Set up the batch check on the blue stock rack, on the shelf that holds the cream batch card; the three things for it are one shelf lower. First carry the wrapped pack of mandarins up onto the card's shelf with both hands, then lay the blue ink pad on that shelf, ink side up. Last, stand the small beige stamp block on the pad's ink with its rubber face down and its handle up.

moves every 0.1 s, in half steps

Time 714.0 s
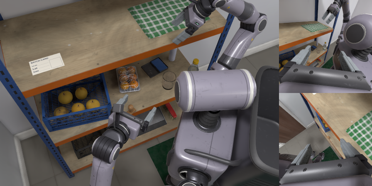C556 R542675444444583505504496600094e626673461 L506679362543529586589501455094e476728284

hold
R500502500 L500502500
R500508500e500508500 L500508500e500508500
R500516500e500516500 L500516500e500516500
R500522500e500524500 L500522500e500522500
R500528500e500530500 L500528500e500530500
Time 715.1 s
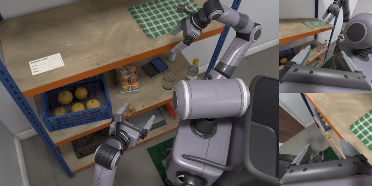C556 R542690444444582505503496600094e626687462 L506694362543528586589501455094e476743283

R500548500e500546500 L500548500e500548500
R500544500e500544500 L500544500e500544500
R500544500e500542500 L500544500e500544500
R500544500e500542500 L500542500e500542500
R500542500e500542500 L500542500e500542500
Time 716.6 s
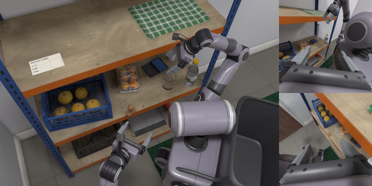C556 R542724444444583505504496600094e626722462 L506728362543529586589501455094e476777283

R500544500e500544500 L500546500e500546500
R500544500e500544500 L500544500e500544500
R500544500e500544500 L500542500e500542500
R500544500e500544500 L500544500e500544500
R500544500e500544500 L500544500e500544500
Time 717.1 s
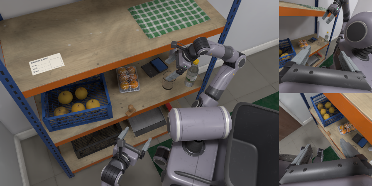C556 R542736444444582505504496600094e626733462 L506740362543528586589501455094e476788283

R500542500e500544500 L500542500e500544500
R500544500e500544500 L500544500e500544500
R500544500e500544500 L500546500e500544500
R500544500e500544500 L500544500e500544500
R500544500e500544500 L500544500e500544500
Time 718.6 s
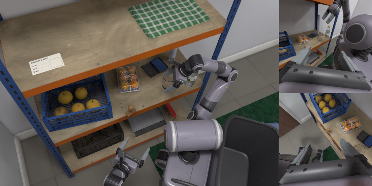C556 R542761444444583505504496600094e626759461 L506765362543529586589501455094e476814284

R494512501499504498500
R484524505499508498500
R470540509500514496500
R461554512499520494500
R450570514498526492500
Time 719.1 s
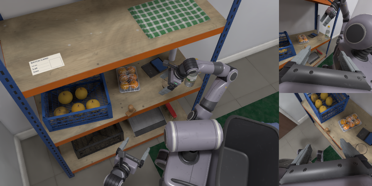C556 R536768446447584510513496599094e624757461 L506765362543529586589501455094e476814284

R445582517498528492500e462482507
R442588516498530492500e452482513
R442588516497532495476e445486517
R445588514496532498500e441488519
R447590513497532499500e435490520
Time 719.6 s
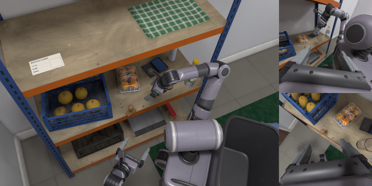C556 R521790450456587521539498592092e612753463 L506765362543529586589501455094e476814284

R449590512497532499500e430496523
R451590511498532501500e422504526
R451592511498532504500e415512530
R453590507498532504500e410516526
R455582503499530503500e410518521
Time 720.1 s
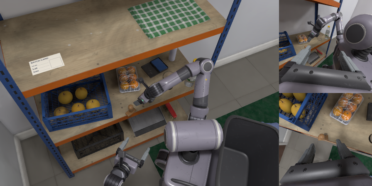C556 R508813453463588531564500577070e591754469 L506765362543529586589501455094e476814284

R462568502501526502500e418520514
R472548500501518502500e440516508
R481532500501512502500e462512502
R492514498501506502500e481506500
hold
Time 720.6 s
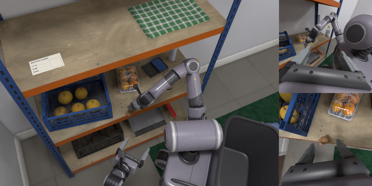C556 R501825453467587537575500566070e576757471 L506765362543529586589501455094e476814284

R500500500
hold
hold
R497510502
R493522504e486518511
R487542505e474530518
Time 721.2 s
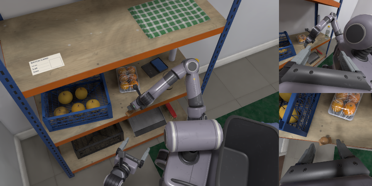C556 R501827453467587537575500566070e575758472 L506765362543529586589501455094e476814284

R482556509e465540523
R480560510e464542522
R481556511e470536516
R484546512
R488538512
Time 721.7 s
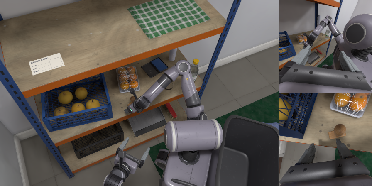C556 R496841456467587537575500566070e567767476 L506765362543529586589501455094e476814284

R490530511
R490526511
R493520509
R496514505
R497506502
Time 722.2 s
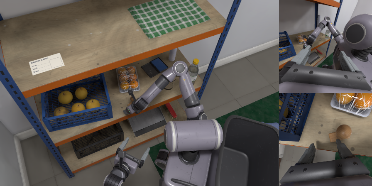C556 R494847458467587537575500566070e564770476 L506765362543529586589501455094e476814284

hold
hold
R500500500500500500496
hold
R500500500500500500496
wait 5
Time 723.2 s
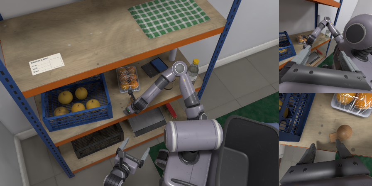C556 R493847458467587537575500566066e564770476 L506765362543529586589501455094e476814284

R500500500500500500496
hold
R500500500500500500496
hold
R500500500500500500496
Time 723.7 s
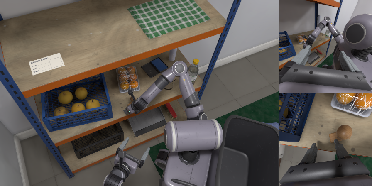C556 R493847458467587537575500566058e564770476 L506765362543529586589501455094e476814284

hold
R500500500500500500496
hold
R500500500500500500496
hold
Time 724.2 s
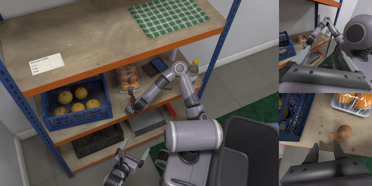C556 R493847458467587537575500566046e564770476 L506765362543529586589501455094e476814284

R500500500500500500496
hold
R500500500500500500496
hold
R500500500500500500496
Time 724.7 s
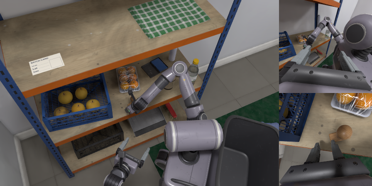C556 R493847458467587537575500566038e564770476 L506765362543529586589501455094e476814284

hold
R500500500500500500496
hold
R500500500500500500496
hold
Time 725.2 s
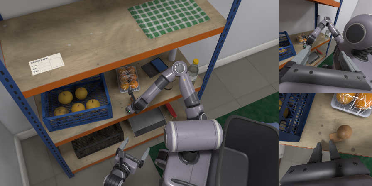C556 R493847458467587537575500566026e564770476 L506765362543529586589501455094e476814284

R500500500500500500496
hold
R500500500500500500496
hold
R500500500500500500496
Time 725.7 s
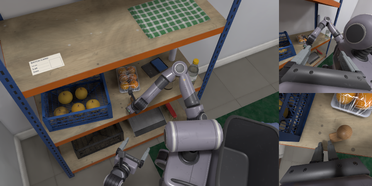C556 R493847458467587537575500566018e564770476 L506765362543529586589501455094e476814284

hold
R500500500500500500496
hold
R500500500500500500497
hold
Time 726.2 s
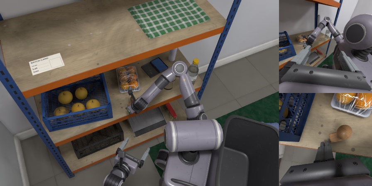C556 R493847458467587537575500566004e564770476 L506765362543529586589501455094e476814284

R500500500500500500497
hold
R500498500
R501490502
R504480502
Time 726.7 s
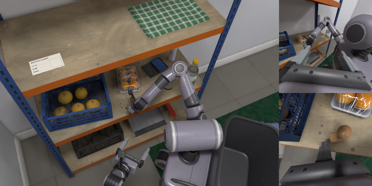C556 R493847458467587537575500566000e564770476 L506765362543529586589501455094e476814284

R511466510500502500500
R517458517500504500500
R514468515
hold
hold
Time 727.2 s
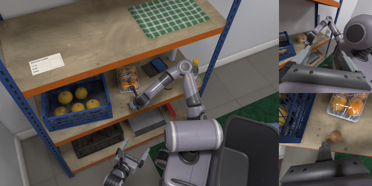C556 R496839461468587538576500565000e570768478 L506765362543529586589501455094e476814284

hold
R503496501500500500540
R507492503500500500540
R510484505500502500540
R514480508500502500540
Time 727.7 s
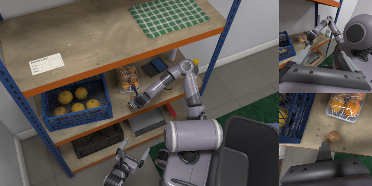C556 R498837462468587538577500564001e572768478 L506765362543529586589501455094e476814284

R515482514500502500540
R517486520500504500540
R514494527500508500530
R509502530500508500500
R502516531500506500500e503518510
